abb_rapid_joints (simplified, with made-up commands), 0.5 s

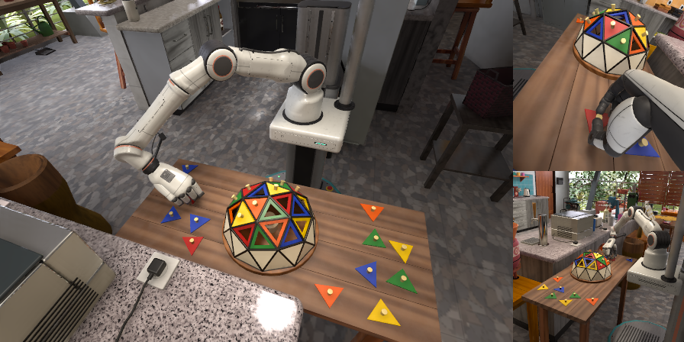R joints 44 65 63 -9 104 -156, 491 -319 21, -30 7 -95, 23 97 0, 0, tips 24 49 154, 26 80 157, 9 61 98, -14 57 88, -30 57 78. Torso joints 541. Base. Camera 1008 186 789, -65 -29 -70, -36 93 -4
MoveAbsJ [43.5,64.8,63.4,-9.3,104.4,-156.1], v10, fine, tool0;
g_MoveTo 0.1;
Set_thumb [24.2,49.3,154.4];
Set_index [25.7,80.1,157.0];
Set_middle [9.4,61.4,97.5];
Set_ring [-13.8,57.2,87.5];
Set_little [-30.2,57.1,78.4];
Set_torso [541.3];
Set_base [0.0,0.0,0.0];

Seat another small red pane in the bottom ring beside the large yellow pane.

MoveAbsJ [43.3,54.5,70.6,-3.8,102.4,-142.1], v200, fine, tool0;
g_MoveTo 0.0;
Set_thumb [25.2,53.3,153.4];
Set_index [26.3,76.4,155.2];
Set_middle [9.5,61.9,92.2];
Set_ring [-14.2,58.5,82.2];
Set_little [-30.4,58.6,74.4];
Set_base [-0.1,0.0,0.0];
